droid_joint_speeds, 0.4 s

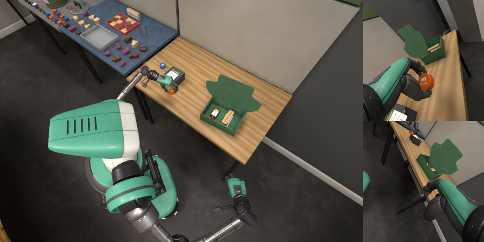R joints 36 56 -3 99 98 -91 -50, 486 -309 152, 6 14 -99, 34 93 15, 47, tips 15 16 125, 23 78 125, 6 78 125, -10 40 66, -21 39 60. L joints -7 40 42 118 88 -76 -36, 430 383 126, 29 -22 -93, -78 51 -36, 43, tips 15 -14 124, 24 -73 125, 6 -73 125, -10 -43 56, -22 -41 51. Torso joints 206. Base. Camera 242 -384 1124, 14 46 -88, 93 -36 -4

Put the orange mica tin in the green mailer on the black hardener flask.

[-0.02, 0.01, 0.02, 0.01, 0.01, 0.00, 0.00, 0.51, 0.000, 0.000, 0.000, 0.000, 0.000, 0.000, 0.000, 0.000, 0.000, 0.000, 0.000, 0.000, 0.000, 0.000, 0.000, -0.01, -0.01, 0.01, 0.01, 0.00, 0.00, 0.00, 0.71, 0.000, 0.000, 0.000, 0.000, 0.000, 0.000, 0.000, 0.000, 0.000, 0.000, 0.000, 0.000, 0.000, 0.000, 0.000, 0.000, 0.175, -0.243, 0.614]
